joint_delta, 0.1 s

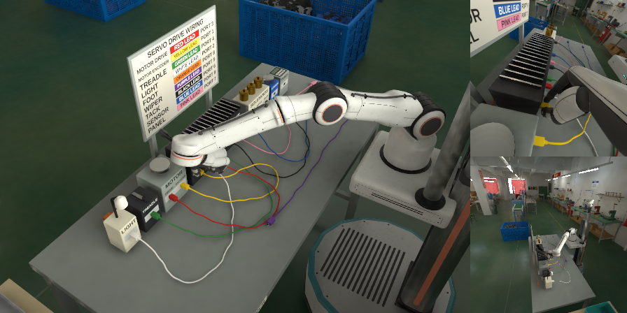R joints -47 65 41 -74 121 115, 643 399 75, 32 -5 -95, -18 -98 -1, 3, tips 19 49 177, 24 83 180, 9 64 89, -14 61 80, -31 59 72. Torso joints 516. Base. Camera -28 1218 1095, 40 -62 -67, -85 -53 -1

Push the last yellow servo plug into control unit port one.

R499492503496506495502t501499499i500501500m500500500r500500500l500500500
